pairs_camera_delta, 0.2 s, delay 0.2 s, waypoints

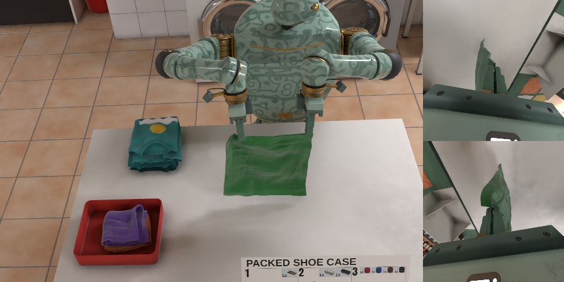R 90 -16 1635, 15 85 50, 4 -51 86, 3. L 290 -33 1618, 0 86 52, 0 52 -86, 2. Base. Camera 1455, -8 -71 -71

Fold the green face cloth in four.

R: position x=+0 y=+0 z=+0 rotation rx=+0.0 ry=+0.2 rz=+0.4 grip=-3 | L: position x=+0 y=+0 z=+0 grip=-2 | base forward=+0 left=+0 turn_left=+0.0
